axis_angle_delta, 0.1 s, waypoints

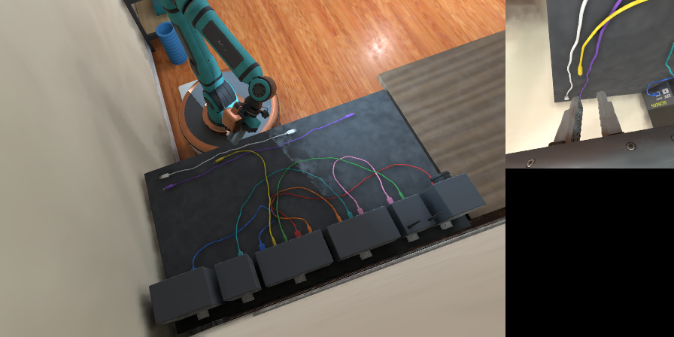R 453 137 96, 54 -55 -64, 71 70 0, 22. Camera 1003 342 1133, -38 -11 -92, -3 99 -11

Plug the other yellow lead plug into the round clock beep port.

position: 0.2 -0.6 -0.4; rotation: -0.18 0.07 0.98 0.3; gripper: 1.9
